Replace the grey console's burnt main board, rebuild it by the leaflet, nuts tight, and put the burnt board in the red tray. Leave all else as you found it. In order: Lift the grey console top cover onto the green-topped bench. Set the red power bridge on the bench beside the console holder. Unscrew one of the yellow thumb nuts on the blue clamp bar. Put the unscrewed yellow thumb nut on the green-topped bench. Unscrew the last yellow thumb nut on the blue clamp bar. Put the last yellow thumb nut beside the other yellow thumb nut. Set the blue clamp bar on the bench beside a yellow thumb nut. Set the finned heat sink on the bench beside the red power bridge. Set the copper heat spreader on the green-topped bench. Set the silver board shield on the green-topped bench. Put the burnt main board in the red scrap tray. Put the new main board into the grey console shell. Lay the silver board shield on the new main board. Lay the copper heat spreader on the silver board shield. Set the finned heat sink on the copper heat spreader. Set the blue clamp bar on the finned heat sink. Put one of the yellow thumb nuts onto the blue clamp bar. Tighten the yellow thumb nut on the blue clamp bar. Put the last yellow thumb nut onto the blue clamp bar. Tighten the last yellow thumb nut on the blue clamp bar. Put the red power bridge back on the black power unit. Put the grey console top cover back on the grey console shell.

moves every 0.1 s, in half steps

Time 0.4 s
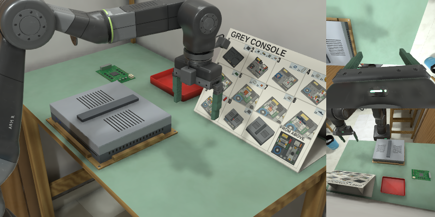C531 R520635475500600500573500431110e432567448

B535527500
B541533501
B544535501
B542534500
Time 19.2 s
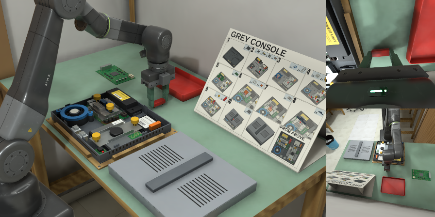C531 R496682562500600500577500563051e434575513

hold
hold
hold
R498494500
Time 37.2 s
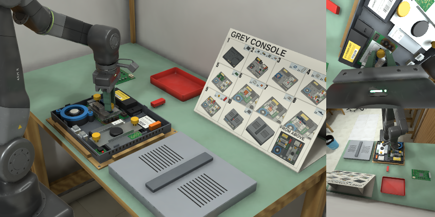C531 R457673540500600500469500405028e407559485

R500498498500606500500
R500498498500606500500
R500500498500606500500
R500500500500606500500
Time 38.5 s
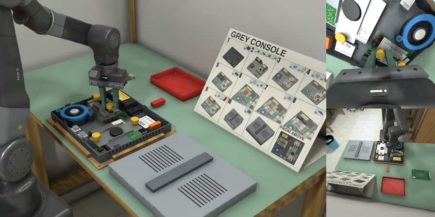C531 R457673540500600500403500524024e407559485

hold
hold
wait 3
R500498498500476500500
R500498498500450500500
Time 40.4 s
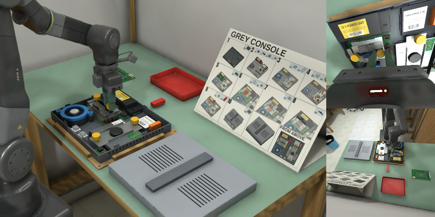C531 R457673540500600500562500422023e406559485

R500498500500394500500
R500498500500394500500
R500498500500394500500
R500498500500394500500
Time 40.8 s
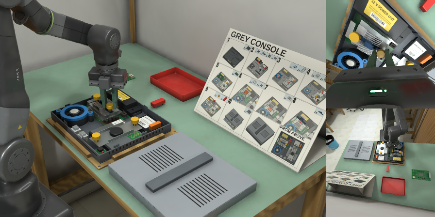C531 R457673540500600500600500492023e406559485

R500498500500394500500
R500498500500394500500
R500498500500394498500
R500498500500394498500
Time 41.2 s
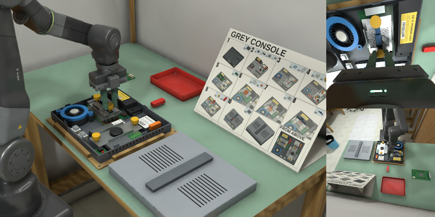C531 R457673540500600500574500567023e407559485

R500498500500394500500
R498498500500394500500
R498498500500394500500
R498498500502394500500
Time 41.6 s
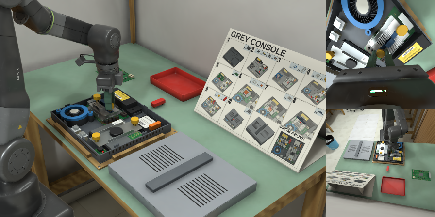C531 R457673540500600500502500600023e407559485

R498498500500394500500
R498498498500398500500
R498498498500416500500
R498498498500440500510
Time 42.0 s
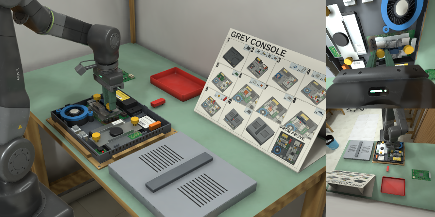C531 R457673540500600500437500578023e406559485

R500498498500468500505
hold
hold
R498500500
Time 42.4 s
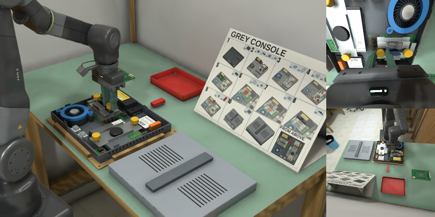C531 R457673540500600500431500572028e406559485

hold
hold
hold
R500500498500522500500
R500498498500550500500
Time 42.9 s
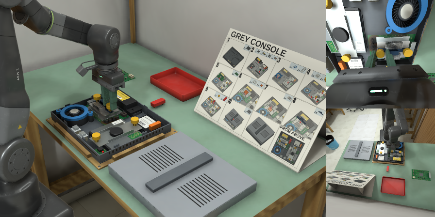C531 R457673540500600500436500577028e406559485

R500498498500576500500
R500500500502596500500
R500500500500604500500
R500498498500606500500
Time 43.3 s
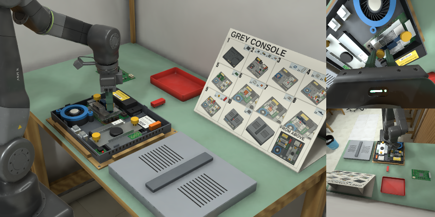C531 R457673540500600500499500600028e407559485

R500500498500606500500
R498500498500606500500
R500500500500606500500
R500498500500604500500
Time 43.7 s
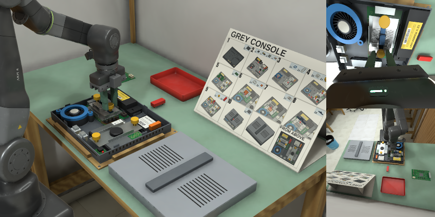C531 R457673540500600500572500569028e406559485

R500498500500606500500
R500500500500606500500
R500500500500606500500
R500500498500606500500
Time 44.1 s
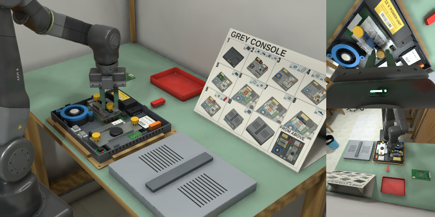C531 R457673540500600500600500495028e406559485

R498498498500606500500
R498498498500606500500
R500500500500606500500
R500500500500606500500
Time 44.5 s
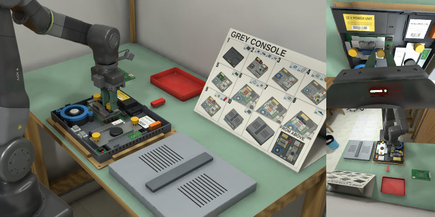C531 R457673540500600500565500424028e406559485

R500500500500606500500
R500498498502606500500
R500498498502606500500
R500500498500604500500
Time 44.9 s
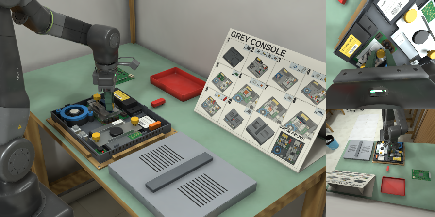C531 R457673540500600500488500401028e406559485

R500500500500604500500
R500500500500606500500
R500498500500606500500
R500498498500606500500
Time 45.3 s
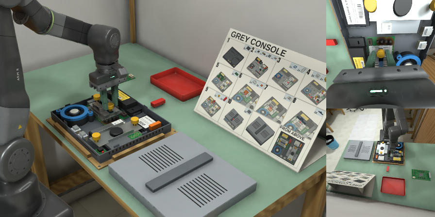C531 R457673540500600500420500440028e407559485

R498500498500606500500
R498500498502602500500
R500500500502584500500
R500498500500560500500
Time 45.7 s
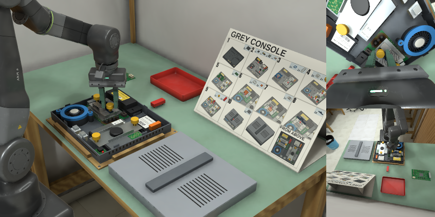C531 R457673540500600500401500510028e406559485

R500498500500532500500
hold
R500500498
R500500498500498500472
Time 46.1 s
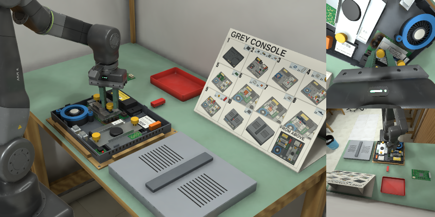C531 R457673540500600500403500524028e406559485

hold
hold
hold
hold
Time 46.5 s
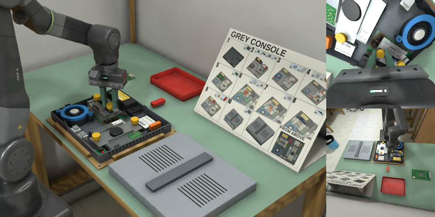C531 R457673540500600500403500524023e406559485

hold
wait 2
R500500500500478500500
R500500500500452500500
R500500500500426500500
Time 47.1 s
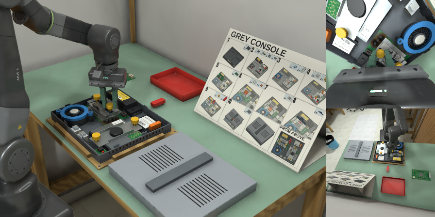C531 R457673540500600500400500506023e406559485

R500500500500404500500
R500500500500396500500
R500500500500394500500
R500500500500394500500
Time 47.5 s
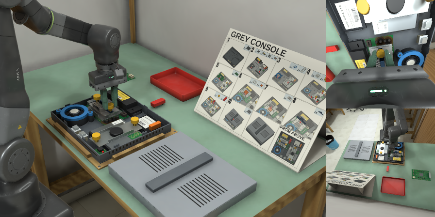C531 R457673540500600500424500435023e406559485

R500500500500394500500
R500500500500394500500
R500500500500394500500
R500500500500394500500
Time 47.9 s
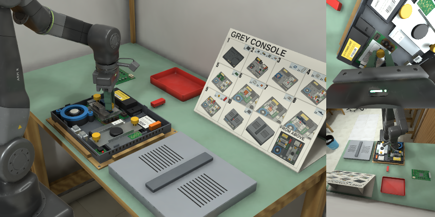C531 R457673540500600500496500400023e407559485

R500500500500396500500
R500500500500396500500
R500500500500394500500
R500500500500394500500
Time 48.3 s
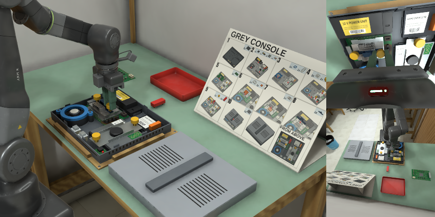C531 R457673540500600500569500428023e406559485

R500500500500394500500
R500500500500394500500
R500500500500394500500
R500500500500394500500
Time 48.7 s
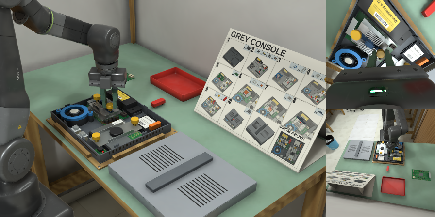C531 R457673540500600500600500501023e406559485

R500500500500394500500
R500500500500394500500
R500500500500394500500
R500500500500394500500
